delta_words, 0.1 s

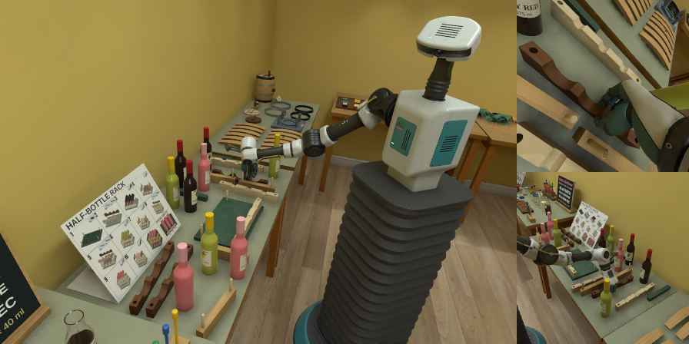R -3 872 1503, -3 98 -20, 15 21 97, 19, tips 15 30 124, 21 65 126, 4 63 125, -12 60 121, -28 60 109. Base. Camera 902, 4 48 87, 100 -7 0

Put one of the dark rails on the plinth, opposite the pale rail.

R up 5 tipaway 0 close 15t502524491i499485496m500493497r500496499l500500500 B500500500
